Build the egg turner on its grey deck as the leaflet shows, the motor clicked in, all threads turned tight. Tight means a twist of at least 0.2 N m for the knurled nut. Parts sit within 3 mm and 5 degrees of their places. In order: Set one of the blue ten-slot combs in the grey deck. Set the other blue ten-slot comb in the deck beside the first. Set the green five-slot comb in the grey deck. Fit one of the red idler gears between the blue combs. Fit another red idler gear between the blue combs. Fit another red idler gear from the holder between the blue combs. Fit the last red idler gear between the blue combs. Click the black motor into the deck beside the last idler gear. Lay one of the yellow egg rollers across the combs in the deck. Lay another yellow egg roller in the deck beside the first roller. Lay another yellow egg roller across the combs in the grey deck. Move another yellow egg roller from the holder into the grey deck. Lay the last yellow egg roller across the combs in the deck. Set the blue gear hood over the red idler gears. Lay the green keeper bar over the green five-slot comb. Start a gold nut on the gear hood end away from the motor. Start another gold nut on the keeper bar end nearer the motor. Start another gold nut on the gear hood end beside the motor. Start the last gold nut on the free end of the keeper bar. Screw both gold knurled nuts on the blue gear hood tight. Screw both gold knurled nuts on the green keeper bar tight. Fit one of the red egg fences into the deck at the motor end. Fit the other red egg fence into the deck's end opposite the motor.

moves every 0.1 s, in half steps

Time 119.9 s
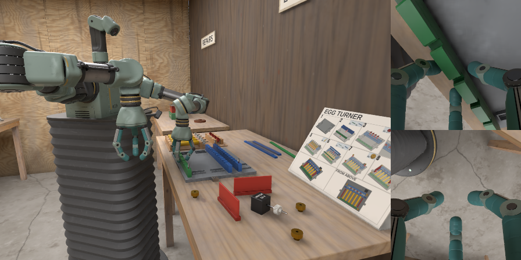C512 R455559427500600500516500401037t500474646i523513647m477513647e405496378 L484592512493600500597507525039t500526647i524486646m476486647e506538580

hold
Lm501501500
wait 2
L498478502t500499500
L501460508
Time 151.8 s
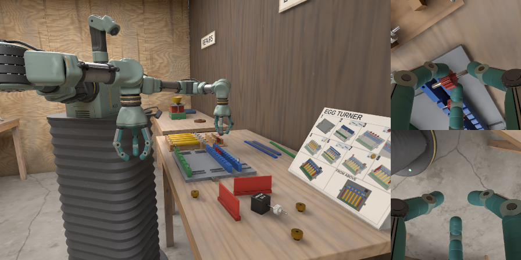C512 R455559427500600499516499401037t500474646i523513647m477513647e405496378 L537575568500600500597500524027t500525647i517491646m482491647e494518624

L494490357
L491494357
L489500358
L488506356
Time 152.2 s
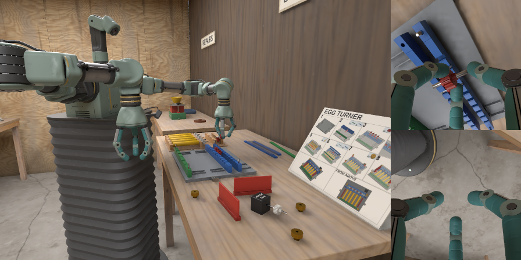C512 R455559427500600499516499401037t500474646i523513647m477513647e405496378 L536574545500600501597500524027t500525647i517491646m482491647e503519607

L491520359498500498500
L495534369
L496550397
L497558429
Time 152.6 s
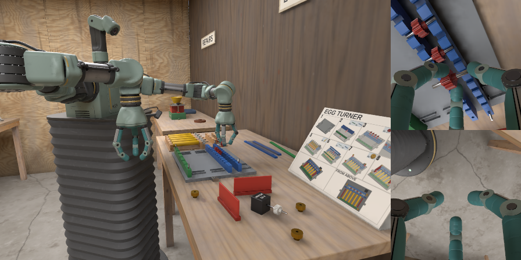C512 R455559427500600499516500401037t500474646i523513647m477513647e405496378 L535579523500600500597500524027t500525647i517491646m482491647e508523588

L498546464
hold
hold
hold
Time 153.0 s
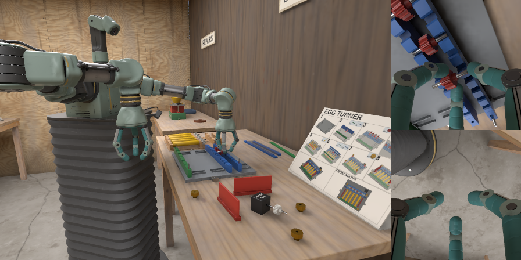C512 R455559427500600500516500401037t500474646i523513647m477513647e405496378 L535585519500600500597500524027t500525647i517491646m482491647e509527584

hold
L496504501500498502500
L494508501501496504500
L494510501
L496508501
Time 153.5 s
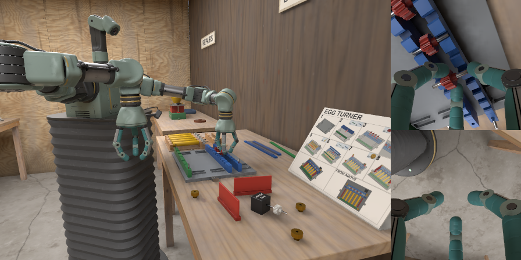C512 R455559427500600500516500401037t500474646i523513647m477513647e405496378 L535586519499600500597501526027t500525647i517491646m482491647e508527584

L498506500
L498506500
L498508502
L498510502
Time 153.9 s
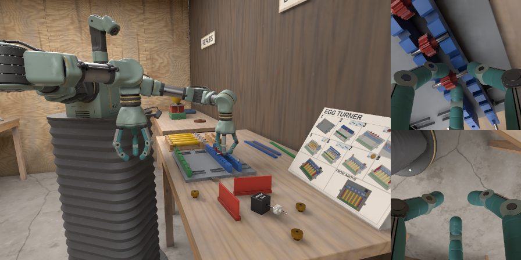C512 R455559427500600500516500401037t500474646i523513647m477513647e405496378 L535587519498600500597501526027t500525647i517491646m482491647e508528583

L498512502
L498512502
L498510500
L498508500
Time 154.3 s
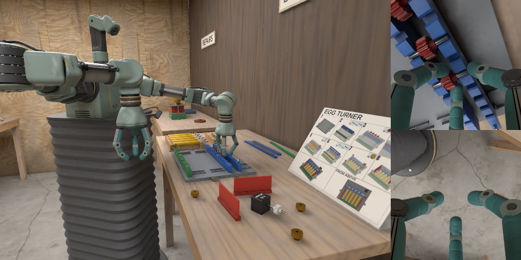C512 R455559427500600500516500401037t500474646i523513647m477513647e405496378 L535589519498600500597502526027t500525647i517491646m482491647e508529583

hold
L498502502
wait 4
L498502502
hold
hold
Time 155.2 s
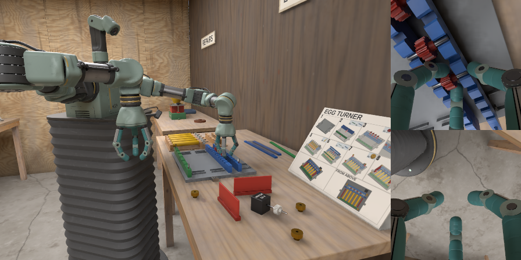C512 R455559427500600500516500401037t500474646i523513647m477513647e405496378 L535590519498600500597501526026t500525647i517491646m482491647e508530583

Li500499500m501500500
Li500500501m501500500
Lt500502500i501499500m499499500
Lt500503500i502499500m498498500
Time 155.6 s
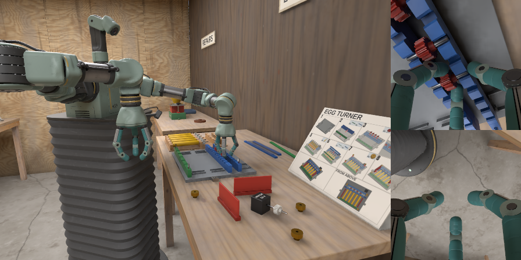C512 R455559427500600500516500401037t500474646i523513647m477513647e405496378 L535590519498600500597502526029t500526647i518491647m481491647e508530583

Lt500505500i503498500m497498500
L498498502t500502500i503498500m497498500
Lt500499500i504497500m496497500
Lt500498500
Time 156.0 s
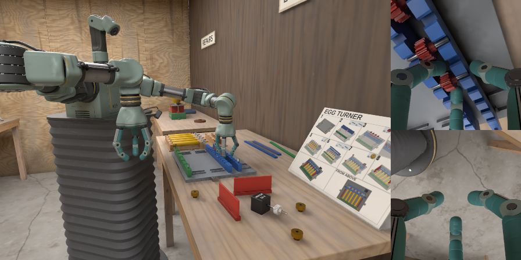C512 R455559427500600500516500401037t500474646i523513647m477513647e405496378 L535591519498600500597501526036t500528647i522489646m477488647e508530584

Li502498500
Li502498500
hold
Li502498500
hold
Li501497501
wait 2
L496480501t500496499i497500499m505502498
L497460505t500489496i488506495m514507494
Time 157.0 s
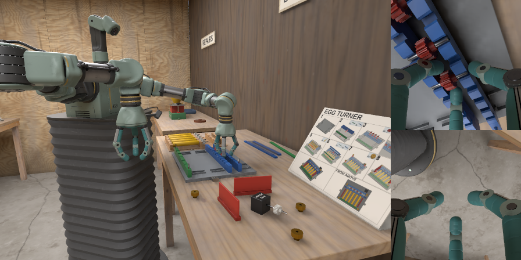C512 R455559427500600500516500401037t500474646i523513647m477513647e405496378 L535589519498600500597502526035t500526646i523487646m478488646e508530584

L499442529t500481492i478512489m523513488
L498438559t500502501i501499501m498498501
L499452596t500508503
L500470624
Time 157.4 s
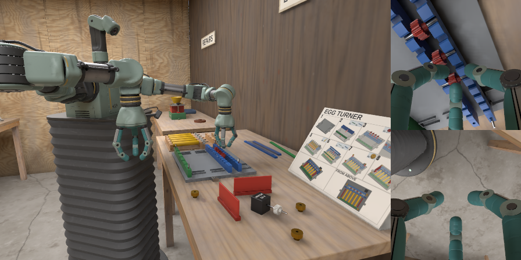C512 R455559427500600500516500401037t500474646i523513647m477513647e405496378 L535581528499600500597501526027t500523646i518489645m482490645e508524591

L499484640m493496503
L500492646
L500494646500502500500
L498496647
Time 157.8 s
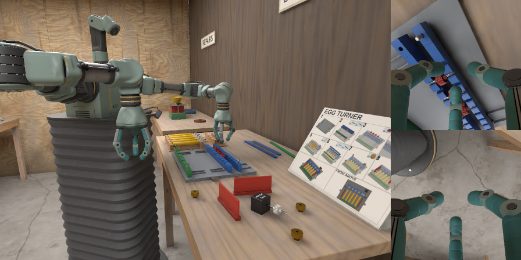C512 R455559427500600500516500401037t500474646i523513647m477513647e405496378 L535579552499600500597501526034t500525646i521487646m478487647e501521610

L498496647
L498496649
L500496648
L500496646500500498500
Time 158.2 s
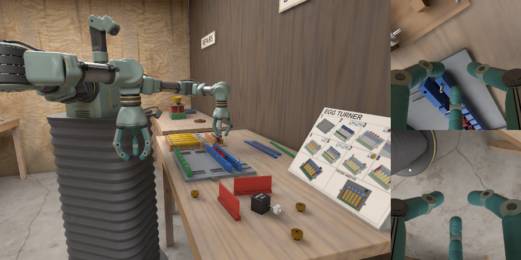C512 R455559427500600500516500401037t500474646i523513647m477513647e405496378 L536579576499600500597501525034t500525646i521487646m478487647e491519627

L500498644
L499504640
L499516618502502500500
L498528592
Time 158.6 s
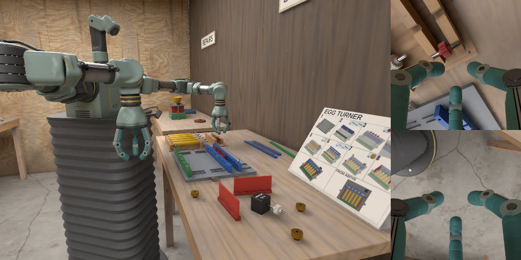C512 R455559427500600499516499401037t500474646i523513647m477513647e405496378 L536580597499600499597501525034t500525646i521487646m478487647e481517639

L498528555
hold
hold
hold
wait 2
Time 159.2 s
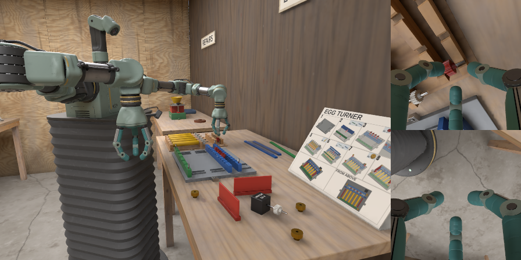C512 R455559427500600499516500401037t500474646i523513647m477513647e405496378 L536583602499600500597501524034t500525646i521487646m478487647e478517641

hold
L497498496
hold
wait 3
L500508500500498498500
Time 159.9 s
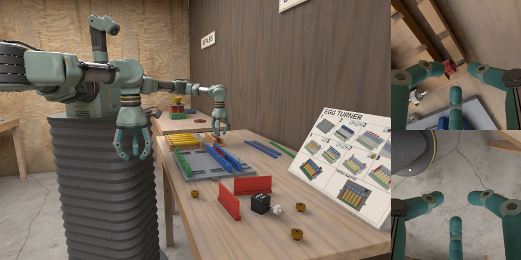C512 R455559427500600499516499401037t500474646i523513647m477513647e405496378 L536583602499600500597501524034t500525646i521487646m478487647e478517641

L500520500
L498534500
L498538500
L498536500
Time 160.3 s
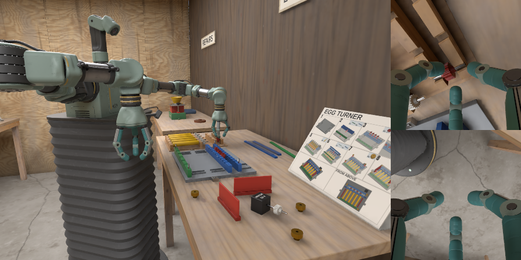C512 R455559427500600499516499401037t500474646i523513647m477513647e405496378 L536588602500600500597500525034t500525646i521487646m478487647e478519641

L498528500
L498516500
hold
hold
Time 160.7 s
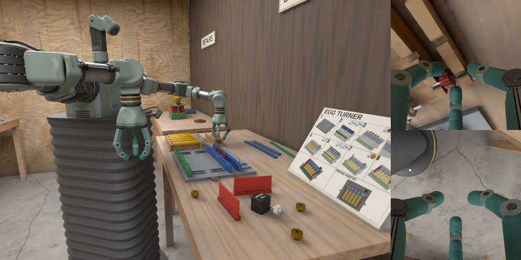C512 R455559427500600499516499401037t500474646i523513647m477513647e405496378 L536592602500600500597500525034t500525646i521487646m478487647e478521640

hold
Li495503500m505503500
hold
hold
hold
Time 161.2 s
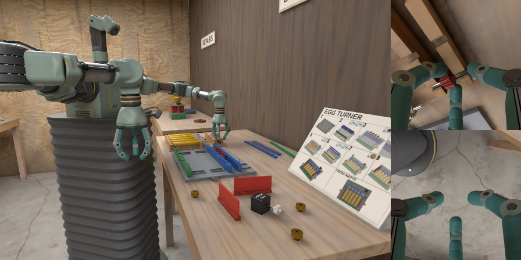C512 R455559427500600499516499401037t500474646i523513647m477513647e405496378 L536592602500600500597500525029t500525646i518489647m481489647e478521640

Li497502500m504502499
Li495503500m506503498
Li494504500m508503498
Li493504498m508503497
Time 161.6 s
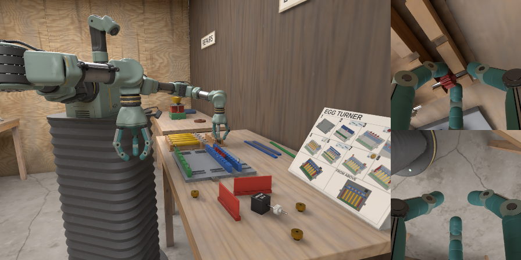C512 R455559427500600499516499401037t500474646i523513647m477513647e405496378 L536591602500600500597500525028t500525646i518490648m482490647e478521640

Li492503497m509503497
Li491503495m509502497
hold
hold
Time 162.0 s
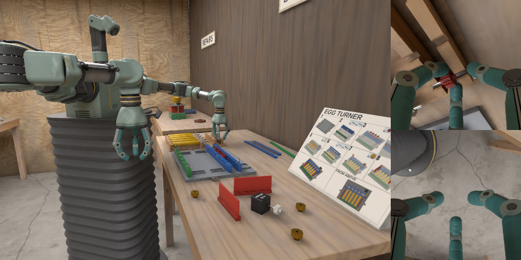C512 R455559427500600499516500401037t500474646i523513647m477513647e405496378 L536591602500600500597500525027t500525646i517491647m483491647e478521640

L500488500
L500476500
L501460492
L500448480
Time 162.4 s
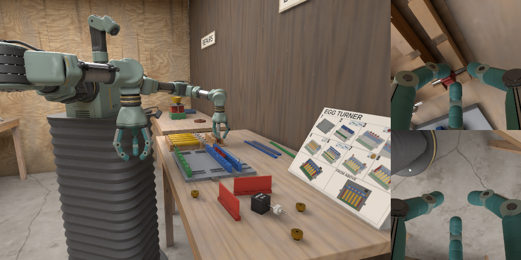C512 R455559427500600499516499401037t500474646i523513647m477513647e405496378 L536589602500600500597500525021t500525646i513493645m487492646e478520640

L503446449i504497502m496499501
L509446417i506497503
L512454388
L513462370
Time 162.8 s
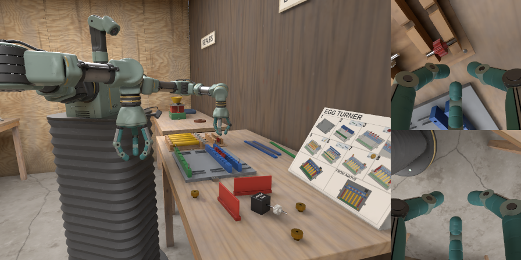C512 R455559427500600499516499401037t500474646i523513647m477513647e405496378 L538580591500600500597500525024t500525646i516491647m485491646e484518636

L512470362
L511476358
L509480358
L507482357
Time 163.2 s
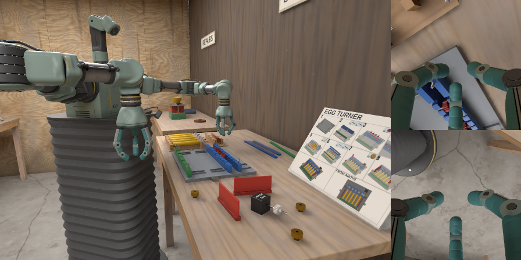C512 R455559427500600499516499401037t500474646i523513647m477513647e405496378 L540576568500600500597500525026t500525646i516491647m484491647e495518622

L502484355
L498488356500502498500
L494492357
L491494357
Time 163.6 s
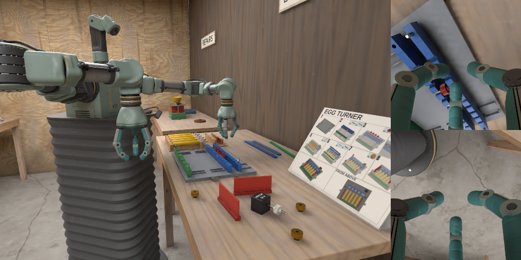C512 R455559427500600499516499401037t500474646i523513647m477513647e405496378 L540574545500600500597499525026t500525646i516491647m484491647e504519605

L488500356
L489508358498500500500
L491522361
L493534369
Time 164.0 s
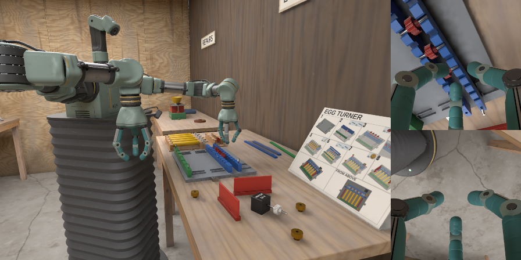C512 R455559427500600499516499401037t500474646i523513647m477513647e405496378 L539575521500600500597500524026t500525646i516491647m484491647e509520585

L496550397
L497558429
L500546464
hold
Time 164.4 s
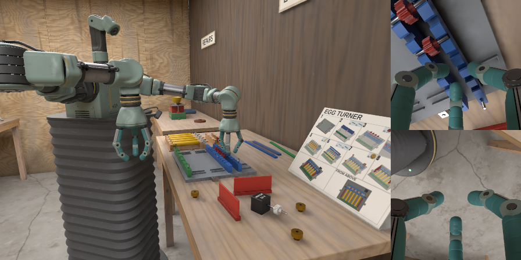C512 R455559426500600500516500401037t500474646i523513647m477513647e405496378 L538584507500600500597500524026t500525646i516491647m484491647e510525572

hold
hold
hold
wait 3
L497498505
